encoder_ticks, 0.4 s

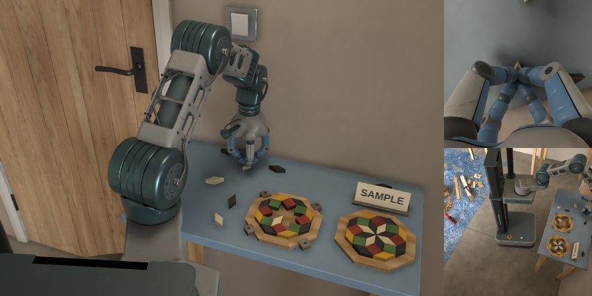R joints -10 33 44 89 0 47 -30, 631 -145 828, 1 0 -100, 99 12 1, 7, tips 0 -13 156, 12 0 157, 0 13 156, -13 0 157. Torso joints 583. Base. Camera -432 -164 1626, 81 7 -58, 8 -100 -1
1934,2425,2548,3062,2048,2579,1705,7,0,-13,156,12,0,157,0,13,156,-13,0,157,583,0,0,2048

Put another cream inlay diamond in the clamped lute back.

1907,2474,2507,3071,2047,2612,1683,0,0,-6,154,1,0,151,0,2,151,-3,0,152,583,0,0,2048
